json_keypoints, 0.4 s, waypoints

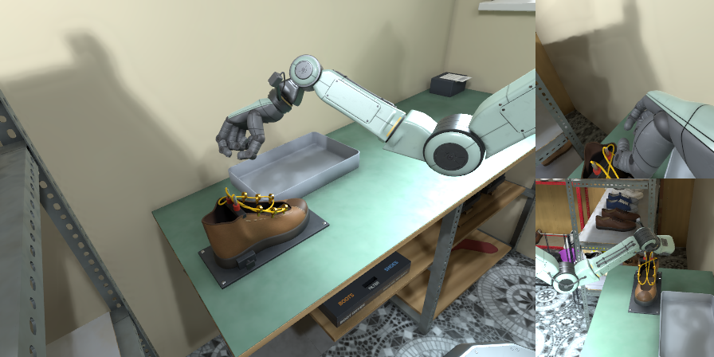R 805 114 248, 4 66 -75, 100 -7 -2, 8, tips 22 37 129, 23 76 131, 8 52 90, -13 48 80. Base. Camera 352 628 622, 48 -68 -55, -85 -50 -13
{"arm": {"points": [800.5, 35.3, 338.3, 790.9, 115.5, 248.5, 818.8, 113.4, 248.0], "thumb": [22.2, 36.8, 129.0], "index": [23.5, 75.6, 130.8], "middle": [8.1, 52.2, 89.6], "ring": [-13.2, 48.4, 79.6]}, "base": [0.0, 0.0, 0.000]}

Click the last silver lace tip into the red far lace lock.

{"arm": {"points": [800.6, 34.8, 351.0, 792.1, 109.5, 256.3, 820.2, 107.1, 256.2], "thumb": [22.2, 36.7, 129.3], "index": [23.6, 75.7, 130.8], "middle": [8.0, 51.9, 88.9], "ring": [-13.2, 48.5, 79.0]}}
